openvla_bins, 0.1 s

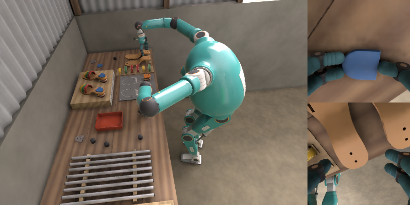R -81 -465 1665, 17 69 70, 31 -71 63, 79, tips 0 -50 146, 12 46 147, -12 47 147. L -36 70 1284, 6 70 71, 72 -53 46, 43, tips 0 33 130, 12 -26 130, -12 -26 130. Base. Camera 956, -4 -71 -71

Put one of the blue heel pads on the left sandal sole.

126 117 142 125 118 114 159 128 125 127 128 132 128 128 132 128 128 128 128 128 128 128 54 128 125 127 128 130 127 128 130 127 128 128 128
